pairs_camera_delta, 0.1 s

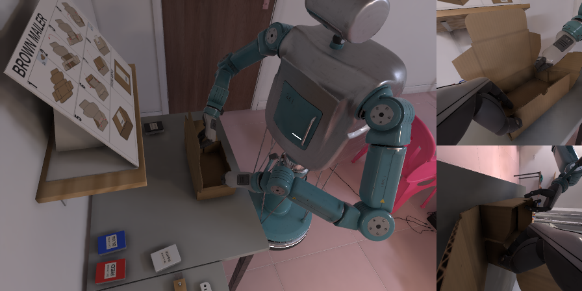R -94 5 1032, -72 60 34, 37 75 -55, 0, tips 20 38 124, 17 50 124, 7 45 63. L 43 127 930, -19 24 95, 98 9 18, 14, tips 16 -26 125, 16 -66 125, 6 -44 68. Base. Camera 822, 9 -67 -73

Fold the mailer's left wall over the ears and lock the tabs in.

R: position x=-1 y=+2 z=+3 rotation rx=+0.2 ry=+0.3 rz=-0.1 thumb thumb_x=+8 thumb_y=+25 thumb_z=-11 index index_x=+6 index_y=-25 index_z=-14 middle middle_x=+0 middle_y=+0 middle_z=+0 | L: position x=-2 y=+9 z=+4 rotation rx=-7.7 ry=+0.0 rz=-6.3 grip=+2 thumb thumb_x=-2 thumb_y=+0 thumb_z=+0 index index_x=-1 index_y=-2 index_z=+0 middle middle_x=+0 middle_y=+0 middle_z=+4 | base forward=+0 left=+0 turn_left=+0.0
